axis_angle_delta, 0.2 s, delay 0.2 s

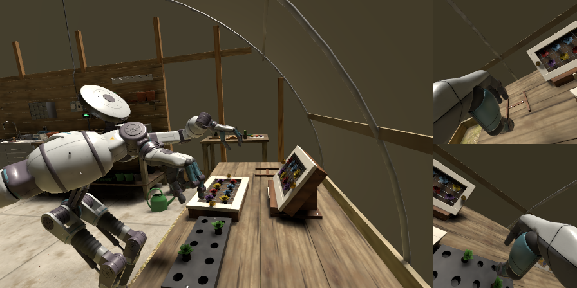R 739 -389 191, 31 -10 -94, 92 -21 33, 30, tips 21 23 153, 22 94 154, 9 54 93. L 774 332 198, 34 5 -94, -93 -16 -34, 50, tips 21 -23 154, 33 -93 154, 9 -93 154. Base. Camera 950 -925 445, -22 96 -18, 98 21 -6

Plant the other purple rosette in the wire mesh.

right position: 0.1 -1.8 0.5; rotation: 0.33 -0.22 -0.92 4.1; gripper: 3.1; thumb: 0.0 0.0 0.0; index: 0.0 0.0 0.0; middle: 0.0 0.0 0.1
left position: 0.0 0.0 -0.1; rotation: 0.45 0.87 0.20 0.1; gripper: 5.0; thumb: 0.0 0.0 0.0; index: 0.0 0.0 0.0; middle: 0.0 -0.1 0.0
base: 0.0 0.0 0.0
